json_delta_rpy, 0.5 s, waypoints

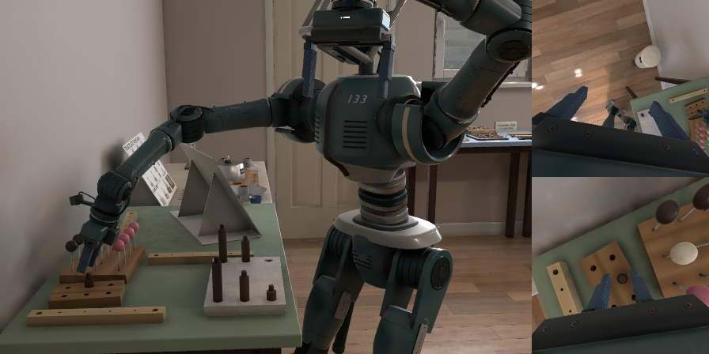R 649 -308 79, 28 -29 -92, -72 -70 0, 34. L 451 352 508, 20 8 -98, 42 -91 1, 110. Base. Camera 1102 1010 567, -59 -78 -21, -80 60 -2

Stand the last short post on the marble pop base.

{"right": {"position": {"x": -0.8, "y": -0.2, "z": -36.2}}, "left": {"position": {"x": 0.0, "y": -0.1, "z": 0.0}}, "base": {"forward": -0.2, "left": 0.0, "turn_left": 0.0}}
